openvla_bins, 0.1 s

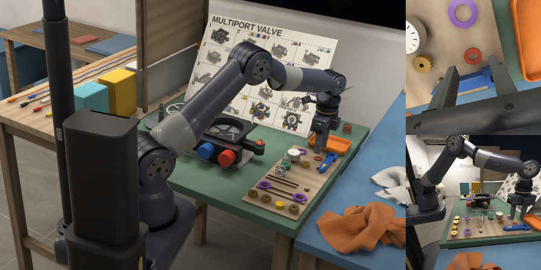R 379 38 1672, -4 88 47, 55 -38 75, 41. Base. Camera 870, 4 -88 -48

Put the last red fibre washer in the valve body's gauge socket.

128 133 131 128 128 128 96 128 128 128
